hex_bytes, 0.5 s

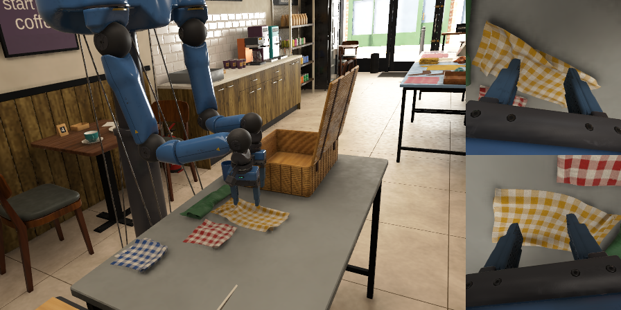R 4 557 1068, 4 99 12, -96 1 27, 62. L 32 556 1205, -5 99 -13, 96 1 -28, 62. Base. Camera 1451, -3 34 94, 100 7 0

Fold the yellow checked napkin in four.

81D95982A8797C2BAF4E37288DF84C8797BBB7A4E5800800800
